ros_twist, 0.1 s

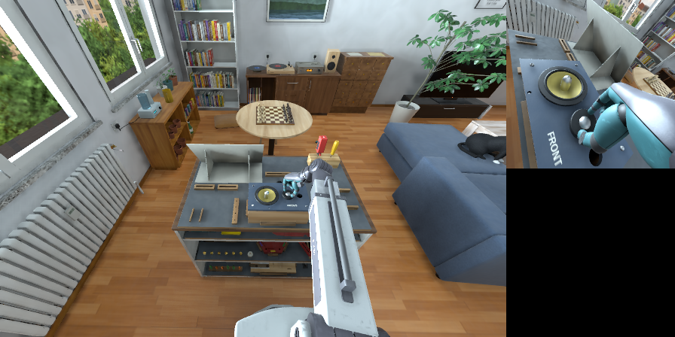R 626 12 167, -15 7 -99, 78 62 -7, 17, tips 15 22 122, 15 72 123, 6 37 87, -9 32 78, -18 32 71. Base. Camera 36 173 879, 73 2 -69, 2 -100 0

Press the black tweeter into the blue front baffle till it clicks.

twist: {linear: {x: -0.002, y: 0.000, z: -0.021}, angular: {x: 0.00, y: 0.00, z: 0.00}}
gripper: {position: 0.016}
thumb: {thumb_x: -0.001, thumb_y: 0.015, thumb_z: -0.005}
index: {index_x: 0.000, index_y: 0.000, index_z: 0.000}
middle: {middle_x: 0.000, middle_y: 0.000, middle_z: 0.000}
ring: {ring_x: 0.000, ring_y: 0.000, ring_z: 0.000}
little: {little_x: 0.000, little_y: 0.000, little_z: 0.000}
cmd_vel: {linear: {x: 0.000, y: 0.000}, angular: {z: 0.00}}
